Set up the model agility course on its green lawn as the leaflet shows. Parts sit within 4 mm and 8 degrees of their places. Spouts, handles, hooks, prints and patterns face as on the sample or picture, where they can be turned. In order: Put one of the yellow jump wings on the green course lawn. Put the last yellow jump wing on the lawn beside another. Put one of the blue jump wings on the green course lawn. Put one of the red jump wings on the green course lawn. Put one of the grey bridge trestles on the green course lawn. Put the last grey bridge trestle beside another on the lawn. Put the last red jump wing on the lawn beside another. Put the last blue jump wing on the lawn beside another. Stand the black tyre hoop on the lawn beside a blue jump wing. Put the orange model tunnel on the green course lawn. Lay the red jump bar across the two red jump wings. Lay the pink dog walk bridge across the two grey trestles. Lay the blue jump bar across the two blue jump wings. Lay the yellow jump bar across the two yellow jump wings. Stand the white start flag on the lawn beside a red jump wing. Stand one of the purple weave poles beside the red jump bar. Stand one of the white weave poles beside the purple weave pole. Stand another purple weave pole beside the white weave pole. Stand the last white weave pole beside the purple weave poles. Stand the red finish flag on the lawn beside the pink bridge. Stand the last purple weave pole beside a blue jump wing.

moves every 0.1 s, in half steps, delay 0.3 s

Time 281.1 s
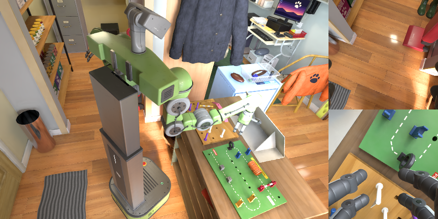C545 R633733450500600499444500417038t518472647i518527646m482527646r482473646e563692426 L379697583472587541583500556126t518574647i518426647m482426647r482574647e435693513

B490503568
B491502560
B493502550
B494501538
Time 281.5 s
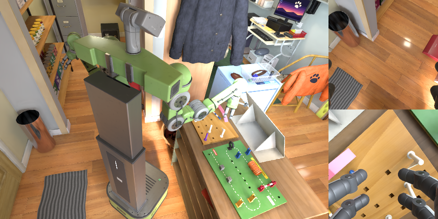C545 R622733483500600499464500407038t518472647i518527646m482527646r482473646e559692444 L345697556464587534568500573126t518574647i518426647m482426647r482574647e415693500

B496501525
B498500512
hold
hold
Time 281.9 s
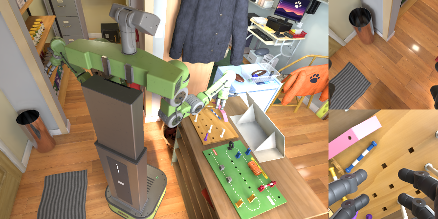C545 R612733501500600499476500403038t518472647i518527646m482527646r482473646e554692455 L327697536459587529558500582126t518574647i518426647m482426647r482574647e403693489

hold
hold
hold
R504504503500508500500
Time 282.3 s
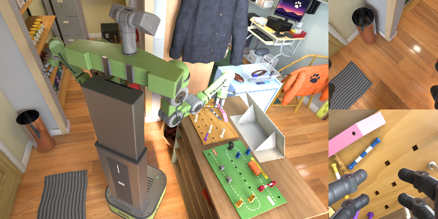C545 R612733502500600500478500403038t518472647i518527646m482527646r482473646e554692457 L327697534459587528557500582126t518574647i518426647m482426647r482574647e402693487

R511510510500518500500
R517516519500528500500
R521520524500534500500
R521522524502536500500
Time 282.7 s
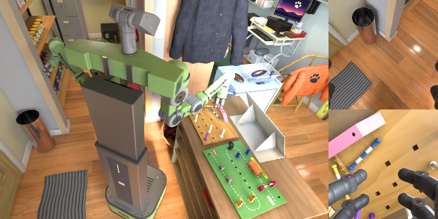C545 R612734503500600499474499403038t518472647i518527646m482527646r482473646e554692457 L326697534459587528557500582126t518574647i518426647m482426647r482574647e402693487

R521520522502536498500
R521520522500536498500
R521520524500538498500
R521522524502538498500
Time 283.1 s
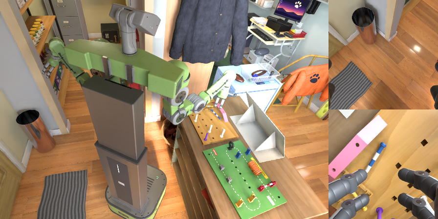C545 R616738508499600499451499413038t518472647i518527646m482527646r482473646e558695461 L327697534459587528557500582126t518574647i518426647m482426647r482574647e402693487

R523522524502536498500
R523522524502536500500
R521520524500538500500
R521520524500538498500
